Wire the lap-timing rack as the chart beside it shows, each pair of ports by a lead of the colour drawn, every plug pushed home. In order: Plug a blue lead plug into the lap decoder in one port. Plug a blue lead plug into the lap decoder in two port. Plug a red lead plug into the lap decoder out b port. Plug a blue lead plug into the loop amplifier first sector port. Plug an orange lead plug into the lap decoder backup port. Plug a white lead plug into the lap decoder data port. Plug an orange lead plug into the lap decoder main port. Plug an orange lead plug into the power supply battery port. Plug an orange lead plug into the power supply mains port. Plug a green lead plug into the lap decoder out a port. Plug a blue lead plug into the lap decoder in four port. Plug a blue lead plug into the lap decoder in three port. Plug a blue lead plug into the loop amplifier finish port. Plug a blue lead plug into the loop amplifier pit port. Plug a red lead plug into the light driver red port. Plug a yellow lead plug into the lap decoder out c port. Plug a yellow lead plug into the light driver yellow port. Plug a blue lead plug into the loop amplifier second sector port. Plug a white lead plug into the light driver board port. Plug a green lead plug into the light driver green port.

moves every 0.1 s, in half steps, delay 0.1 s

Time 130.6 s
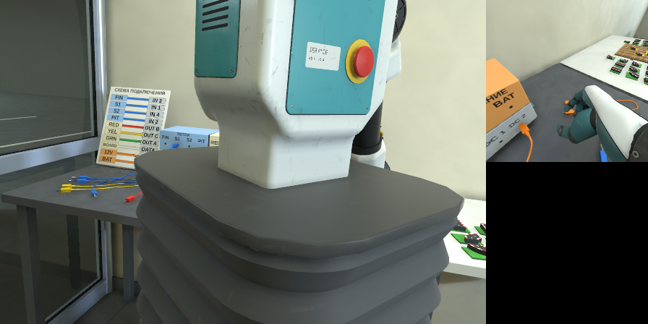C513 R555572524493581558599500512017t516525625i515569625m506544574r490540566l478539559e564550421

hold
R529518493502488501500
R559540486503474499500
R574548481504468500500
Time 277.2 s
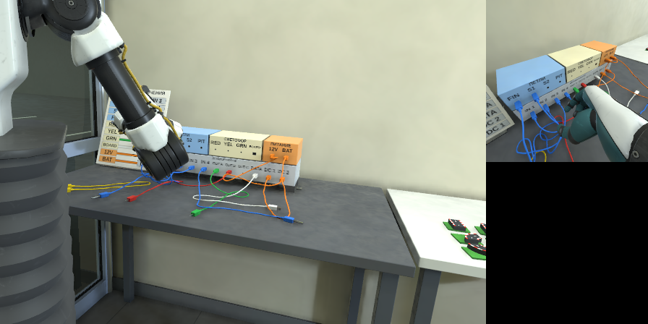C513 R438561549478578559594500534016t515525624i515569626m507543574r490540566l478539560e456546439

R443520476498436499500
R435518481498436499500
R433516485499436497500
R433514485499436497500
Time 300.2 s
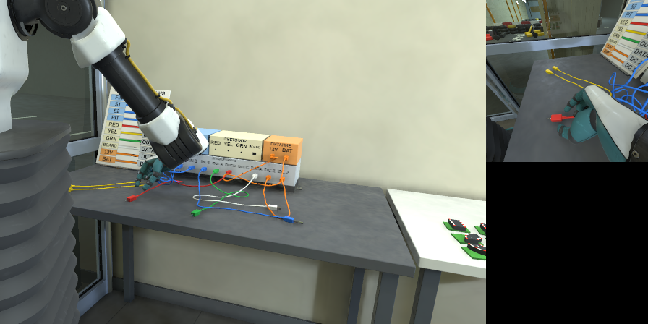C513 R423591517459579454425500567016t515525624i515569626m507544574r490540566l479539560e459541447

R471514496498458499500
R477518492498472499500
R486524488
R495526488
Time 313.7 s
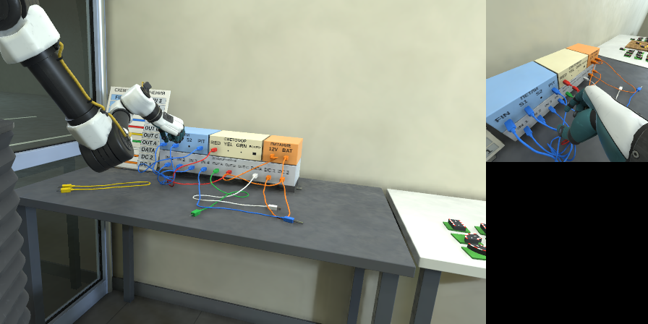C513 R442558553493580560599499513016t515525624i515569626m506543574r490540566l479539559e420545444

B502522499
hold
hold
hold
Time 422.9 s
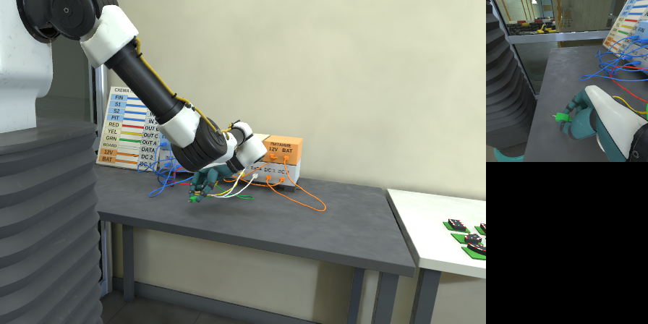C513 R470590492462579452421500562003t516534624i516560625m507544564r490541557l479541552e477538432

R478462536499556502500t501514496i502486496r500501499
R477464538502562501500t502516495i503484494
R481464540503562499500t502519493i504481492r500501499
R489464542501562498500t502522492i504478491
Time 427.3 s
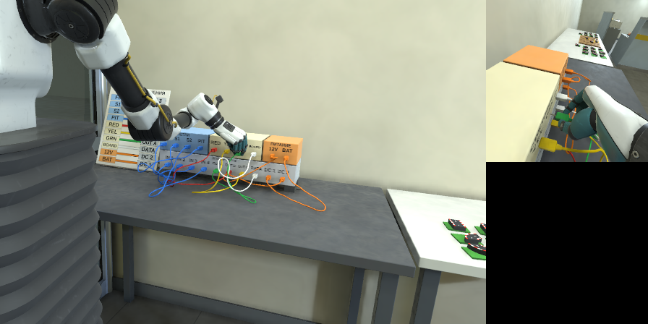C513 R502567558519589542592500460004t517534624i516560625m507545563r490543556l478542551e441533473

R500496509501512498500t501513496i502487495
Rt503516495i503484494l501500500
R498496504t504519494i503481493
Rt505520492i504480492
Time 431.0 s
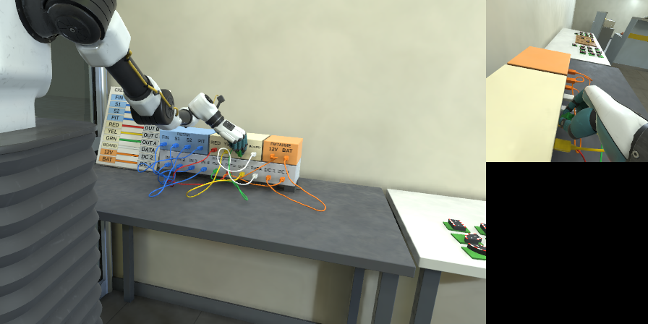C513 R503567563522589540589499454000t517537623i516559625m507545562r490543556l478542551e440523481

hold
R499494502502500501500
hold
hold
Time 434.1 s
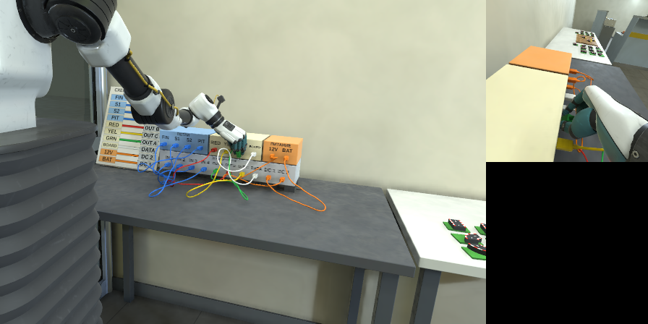C513 R503568564521589541589500454003t512534625i516559626m507545562r490543556l478542551e440523481

Rt504518494i503482493
hold
Rt505518494
hold
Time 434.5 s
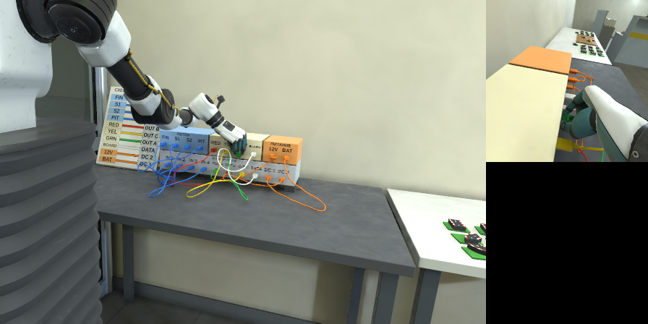C513 R503568564521589541589500454003t511534625i516559626m507545562r490543556l478542551e440523481

hold
hold
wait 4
Rt505520494i504481493
hold
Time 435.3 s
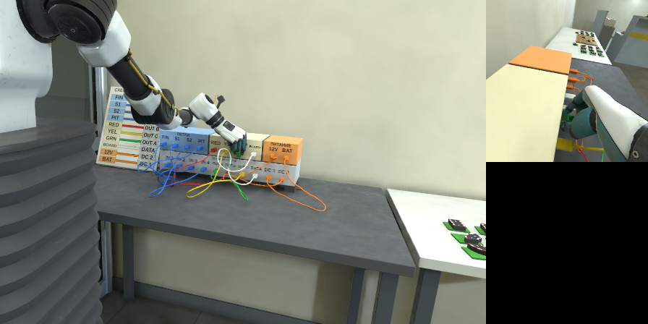C513 R503568564521589541589500454003t512534625i516559626m507545562r490543556l478542551e440523481

Rt504518494i502482493
Rt505521492i501479491
R498496499t505519493i501480492
Rt505518494i501482493
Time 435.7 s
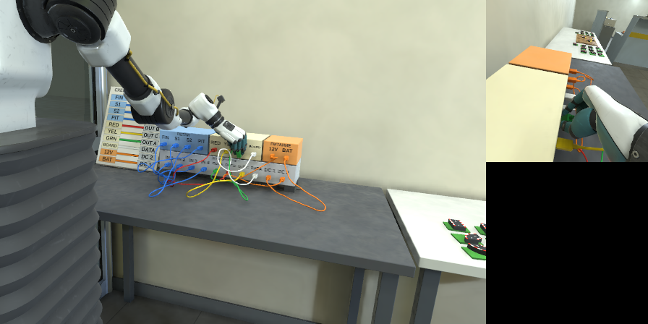C513 R503568564521589541589500454003t511534625i517559626m507545562r490543556l478542551e440523481

Rt506521493i501479492
Rt505519494i503482493
R497496494501498498500
R495494484505496498500i503482493
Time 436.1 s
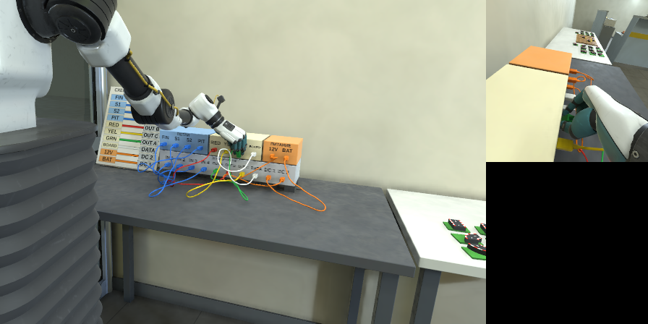C513 R503568564521589541589500454003t511534625i516559626m507545562r490543556l478542551e440523481

R492492473512492495500
R493492462518488492500
R491490457524484490500t505520494i504481493
R491488454528484490500t505523492i504478491
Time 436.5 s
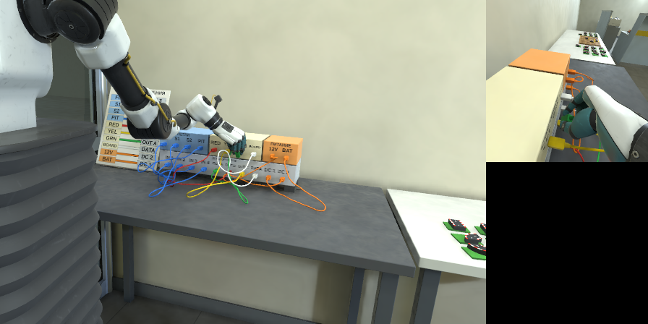C513 R502567560522585549591500459003t512533625i516558626m507545562r490543556l478542551e440534472

R490490463524486493500
R493494480514492496500
hold
Rt505518494i498483493
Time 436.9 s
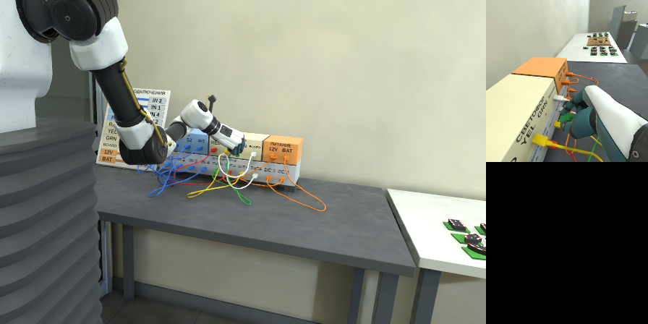C513 R500565553521575563595500468002t511534625i520558626m507545563r490543556l478542551e440546457

R498498499
hold
hold
R497460496
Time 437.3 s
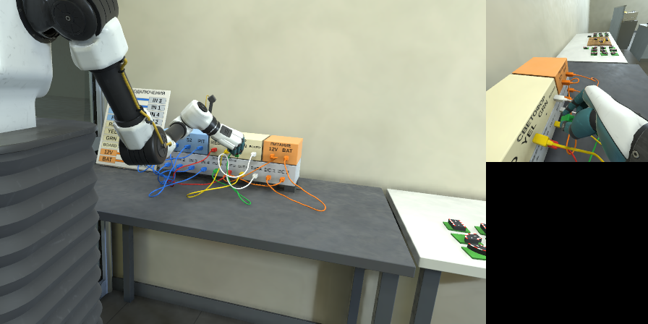C513 R500565554521575563595500468003t512534625i516559626m507545562r490543556l478542551e440546457

R496426498
R497410505t505520494i504481493
R500416513t504519494i503482493
R505434525
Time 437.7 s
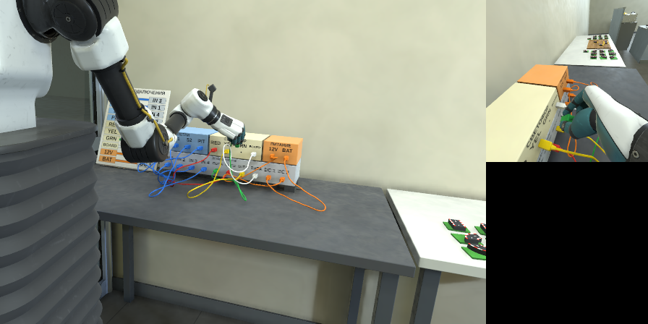C513 R500554554521575563595500468003t512534625i516559626m507545562r490543556l478542551e441544459

R509456534
R510480537
R509498534
R504510522501500498500
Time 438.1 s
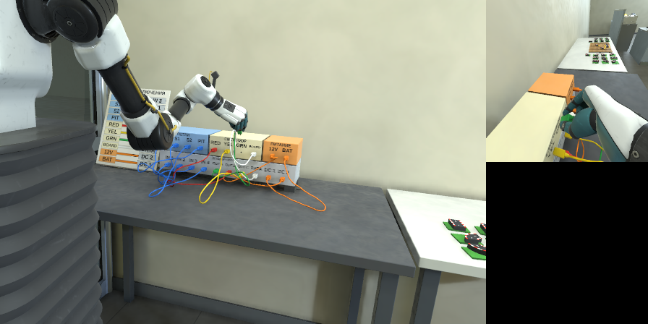C513 R502545560521575563595500468003t512534625i516559626m507545563r490543556l478542551e442537468

R499510506
R496508495500500500500
R495506488
R495506488497500501500
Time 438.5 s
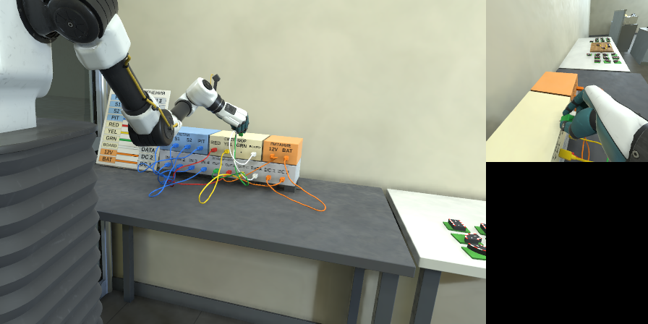C513 R503547564521575563595500468003t512534625i516559626m507545563r490543556l478542551e442536469

R497506489
R496508491497500501500
R496510491497500501500
R497510494497500501500t504522493i504479492
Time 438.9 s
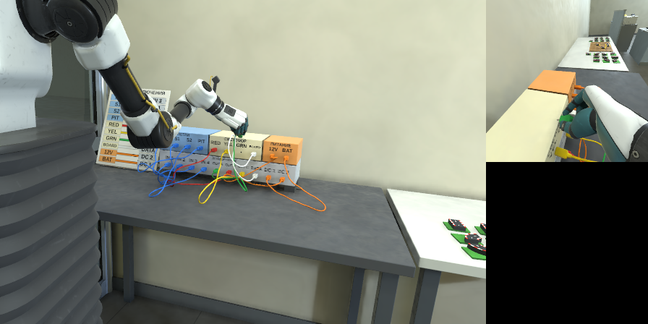C513 R502549562521576562595500468003t513534625i516559626m507545563r490543556l478542551e442537468

R497508496497500501500t504520493i504481493
R497508496t504522493i503479492
Rt504519493i500481492
Rt505518494i500482493
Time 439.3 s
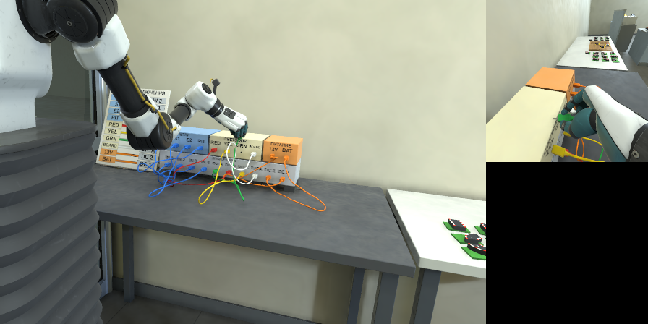C513 R502552561520577561595500468002t512534625i519558626m507545563r490543556l478542551e442538467

Ri502482493
Ri503483494
R498496499
R497496494
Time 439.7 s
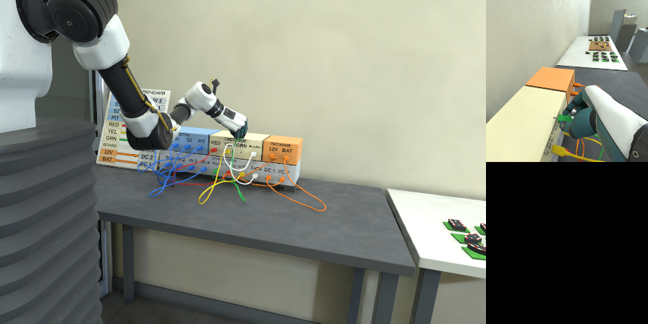C513 R502552561520577561595500468003t513533625i516558626m507545563r490543556l478542551e442538467

R493494480503500499500
R491504470505502498500
R494522469506502497500t504520493i503481492
R496538478506504497500t504519494i502482493
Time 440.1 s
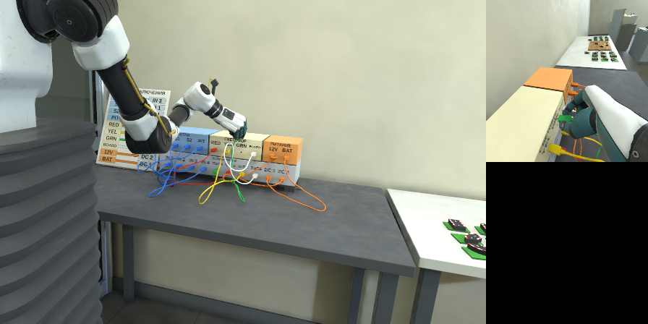C513 R501552558521576562595500468003t513534625i517559626m507545563r490543556l478542551e441541464

R499552488508508498500
R499554497508508498500
R499542502
R499524502
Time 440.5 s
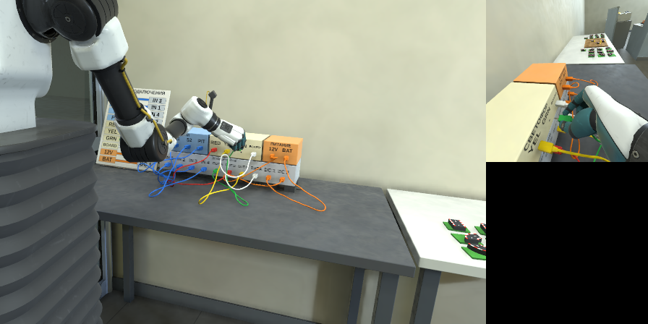C513 R501561555525572564593500464003t513533625i516559626m507545563r490543556l478542551e440545459

R500508500
hold
hold
hold
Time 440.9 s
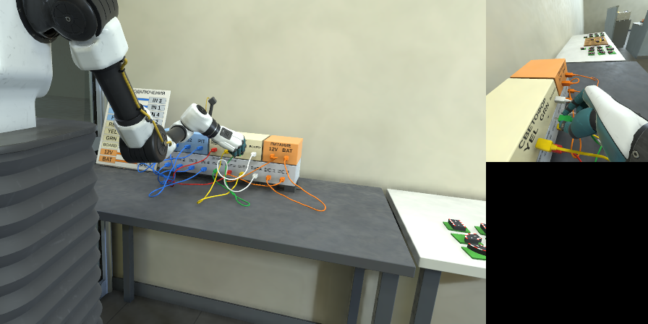C513 R502566555526571565593500463003t514533625i516558626m507545563r490543556l478542551e440545458

hold
R498496504512500495500
R499496506521498491500
R497500505517498493500t503521493i503481493
R499496506t503519494i503483494
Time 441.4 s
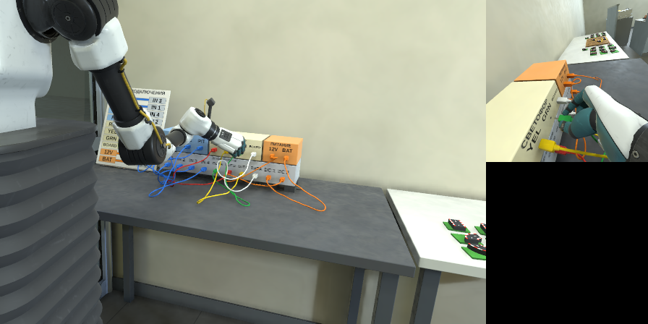C513 R502566557528565571593499464003t514533625i516558626m507545563r490543556l478542551e440546457

R499496506
R500496504i503482493
hold
hold
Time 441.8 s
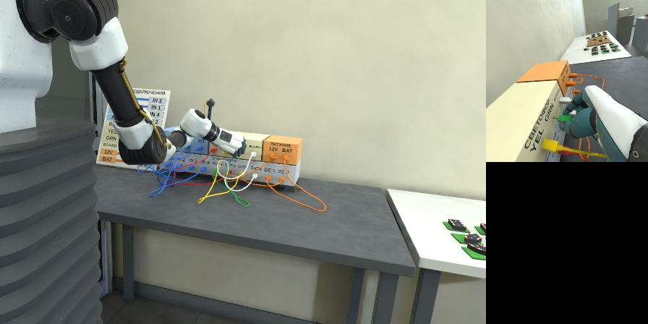C513 R502566558528563572593500464003t513534625i516559626m507545563r490543556l478542551e440546457

hold
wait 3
R499496502
R498494504
R500494504
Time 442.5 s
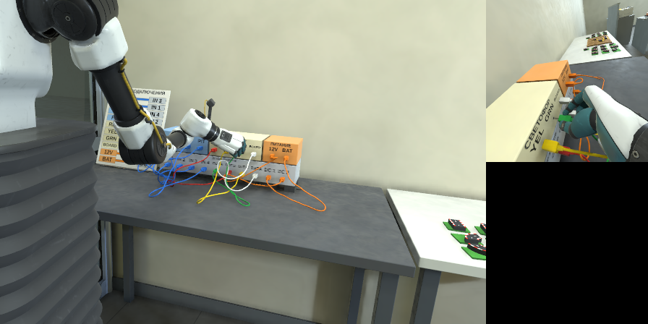C513 R502566558528563572593500464003t513534625i516559626m507545563r490543556l478542551e440545457

R500496504
R500496504
R499496502
Rt504522492i504479492
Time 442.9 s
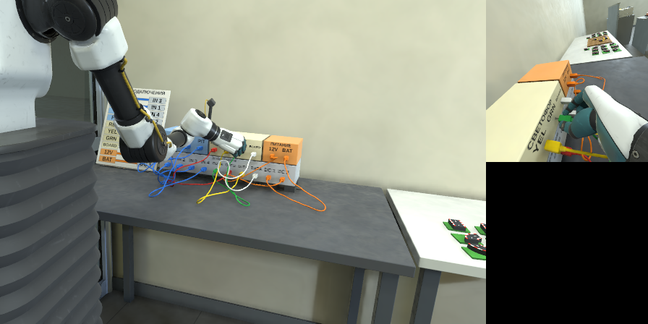C513 R502566559528563572593500464003t513534625i516559626m507545563r490543556l478542551e440545459

Rt505525491i505476490
Rt506529488i505472487
R497496501500506500500t506532486i505469484
R496496500500510500500t506529488i505472487
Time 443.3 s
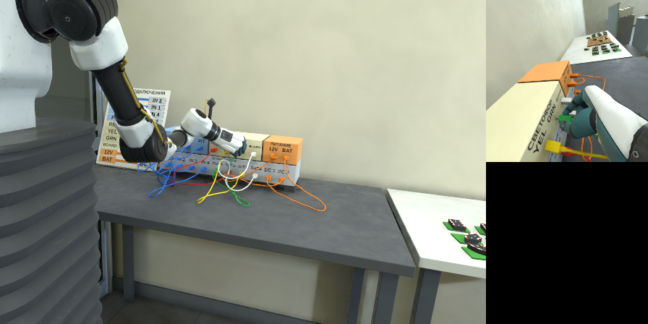C513 R503566559528563572593500464003t512534625i516558626m507545563r490543556l478542551e440545459

R495498504500512500500t507532486i506469485
R498500508500514500500t507530488i505470486
R498498512500514500500t507525491i504474489
R500500513500514500500t509528489i505472487
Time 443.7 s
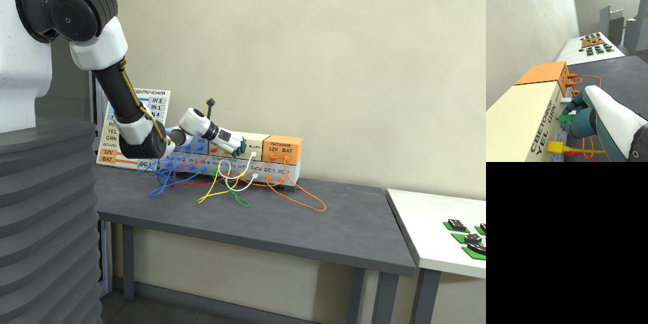C513 R503566560534563570590500456002t511535624i516558626m507545563r490543556l478542551e439542462

R500500513500514500500t509532486i506469484
R499500515500512500500t510535484i507466482
R500500516
R502500517500502500500t512534485i506467483
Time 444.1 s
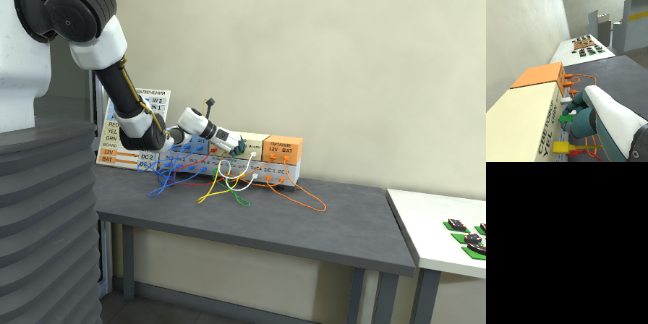C513 R503566561541563566585500448001t509535624i516558626m507545563r490543556l478542551e437538468

R501500519501504498500t513533485
R501500519501506498500
R500502516500504500500t515533485
hold
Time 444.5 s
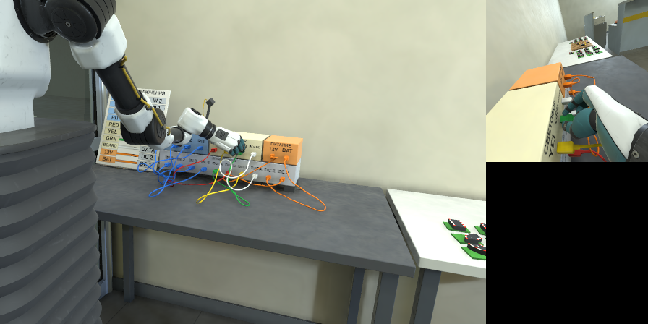C513 R503566563544563564583499444001t508536624i516558626m507545563r490543556l478542551e437535471

hold
R500498504t512525490i504474488
R497496496t504509498i501491497
Rt500499500i500501500
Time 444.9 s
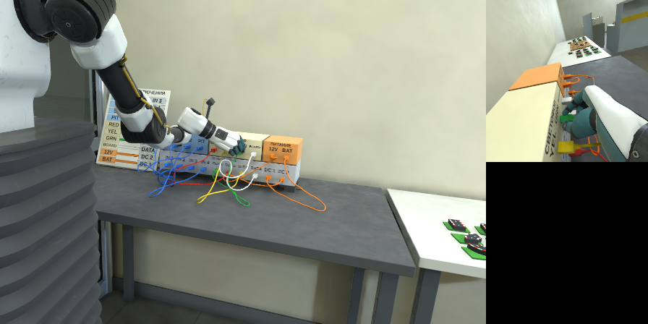C513 R503566563544563564583499444001t508536624i516558626m507545563r490543556l478542551e437535471

Rt499497500i499503500
R496496498t500495500i499504500
Rt504489500i499510499m500499505r500498504l501498502
Rt506492500i499510498m500499504r500499504l500499503
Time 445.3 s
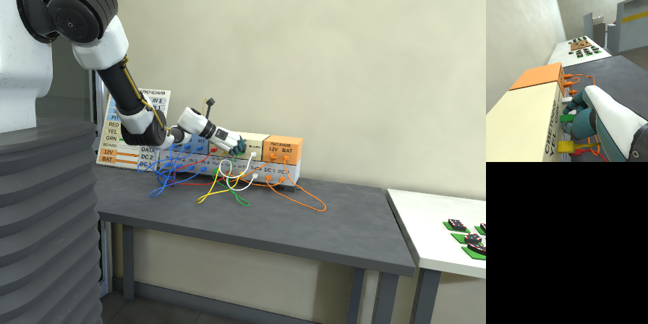C513 R503566563544563564583499444006t507532624i516562626m507545563r490543556l478542551e437536470

Ri499505499m500499507r500498507l501498506
R498492495t505499500m500499507l501499504
R493474480499494502500t505499501i500498501r500500503
R487454461496486503500t504499501r500500502l500500502
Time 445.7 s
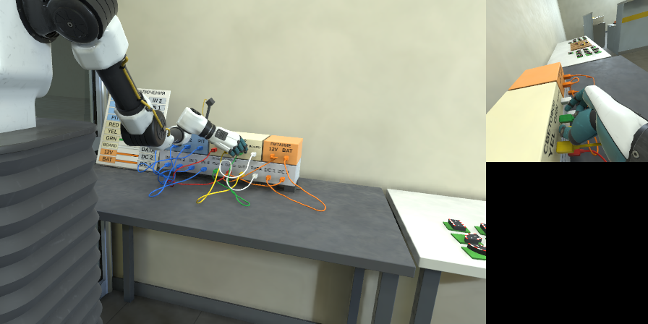C513 R503566562543563564583499444017t511525624i515570625m507544569r490541562l478539556e437537470

R483448452494472503500t501500500m499500502r500500502
R478450452491460504500l500500502
R471456457488452505500r500500501
R463462464486448504500r500500501
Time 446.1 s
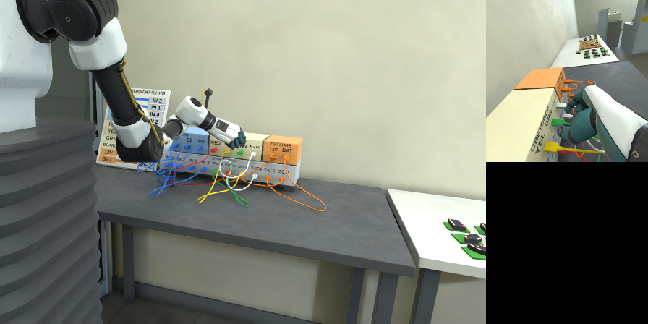C513 R500558555532566567590500457016t516525624i515569626m506543574r490540565l478539558e438546457

R455468469486448501500m500501500
R452470472487448500500
R451472474487448500500
R452474474485448499500
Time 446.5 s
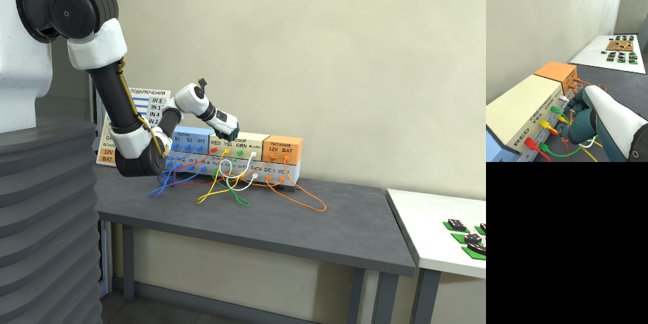C513 R489551547502574567600500497016t516525624i515569626m506543574r490540566l478539559e441551446

R465480481489462499500
R482488491
hold
R497498501500500500500
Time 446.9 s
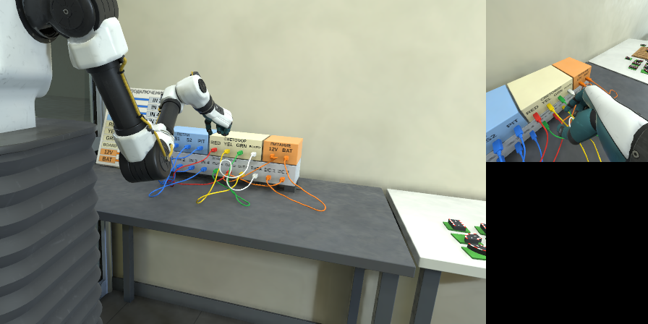C513 R482548543486579560597500523017t516525624i515569626m506544574r490540566l478539559e445552442

hold
R498496499
hold
hold
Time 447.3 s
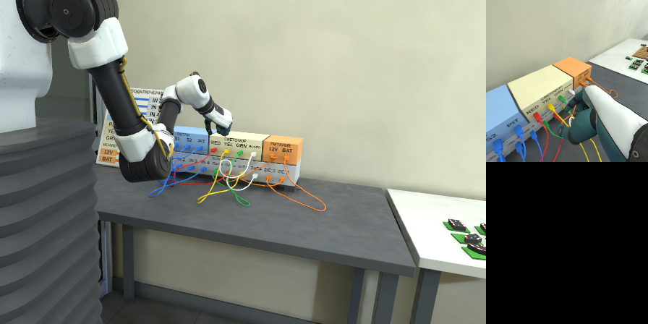C513 R482548544486579560597500523017t516525624i515569626m506544574r490540566l478539559e445551442

hold
hold
hold
hold
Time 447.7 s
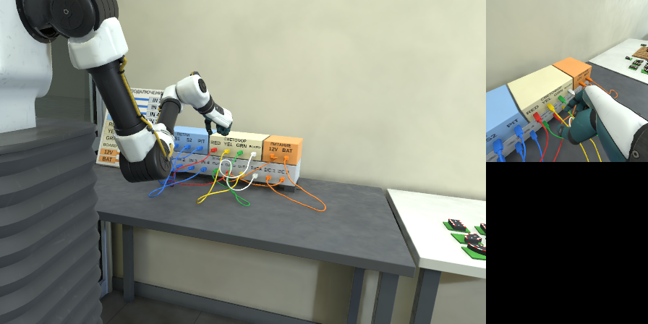C513 R482548544486579560597500523017t516525624i515569626m506544574r490540566l478539559e445551442

hold
hold
hold
hold
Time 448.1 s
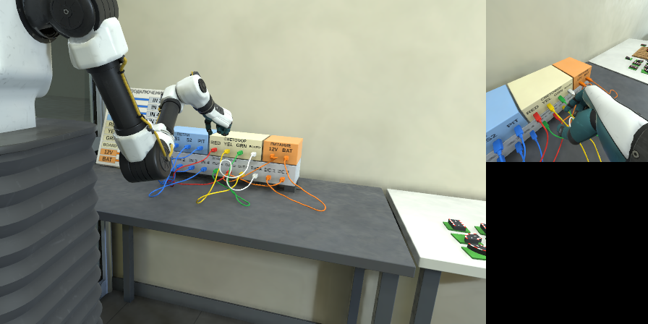C513 R482548544486579560597500523017t516525624i515569626m506544574r490540566l478539559e445551442

done
